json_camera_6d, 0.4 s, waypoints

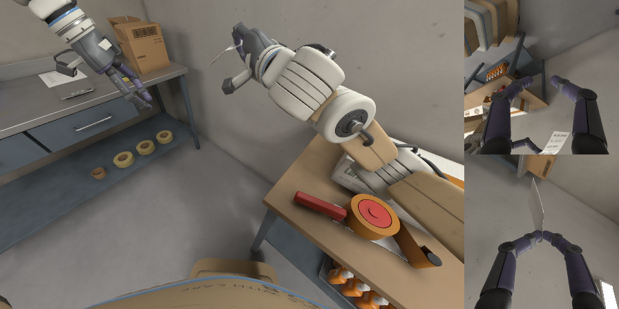R 17 -249 353, -32 -69 65, -41 -52 -75, 0, tips 0 -6 145, 0 7 146. L -218 -137 393, 36 53 77, -32 -70 63, 29, tips 0 23 146, 0 -22 147. Base. Head 4 48. Camera 454, 0 -66 -75
{"right": {"position": [0.017, -0.249, 0.353], "rotation": [-0.854, 0.506, 0.121, -0.413, -0.519, -0.749], "gripper": 0.000, "thumb": [0.000, -0.006, 0.145], "index": [0.000, 0.007, 0.146]}, "left": {"position": [-0.218, -0.137, 0.393], "rotation": [-0.876, 0.475, 0.085, -0.321, -0.704, 0.634], "gripper": 0.029, "thumb": [0.000, 0.023, 0.146], "index": [0.000, -0.022, 0.147]}, "base": [0.000, 0.000, 0.000], "head": [0.070, 0.839]}

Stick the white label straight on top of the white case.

{"right": {"position": [0.017, -0.249, 0.353], "rotation": [-0.854, 0.506, 0.121, -0.413, -0.519, -0.748], "gripper": 0.000, "thumb": [0.000, -0.003, 0.144], "index": [0.000, 0.000, 0.144]}, "left": {"position": [-0.218, -0.137, 0.393], "rotation": [-0.876, 0.475, 0.085, -0.321, -0.704, 0.633], "gripper": 0.029, "thumb": [0.000, 0.023, 0.146], "index": [0.000, -0.023, 0.147]}, "base": [0.000, 0.000, 0.000], "head": [0.071, 0.839]}
